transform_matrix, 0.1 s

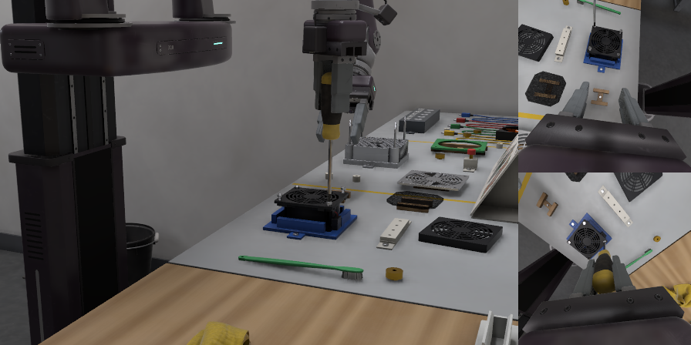R 427 -91 1030, -1 0 -100, 82 -57 0, 30. L 372 127 942, 1 -67 -74, -100 0 -1, 55. Base. Camera 731 -1068 1163, -39 89 -23, 92 40 0
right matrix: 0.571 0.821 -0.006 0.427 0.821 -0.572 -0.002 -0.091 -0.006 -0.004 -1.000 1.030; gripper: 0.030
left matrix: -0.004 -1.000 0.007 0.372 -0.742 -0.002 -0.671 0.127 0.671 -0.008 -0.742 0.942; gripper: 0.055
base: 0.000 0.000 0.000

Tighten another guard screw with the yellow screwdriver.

right matrix: 0.832 0.555 -0.008 0.427 0.555 -0.832 0.000 -0.091 -0.006 -0.004 -1.000 1.029; gripper: 0.000
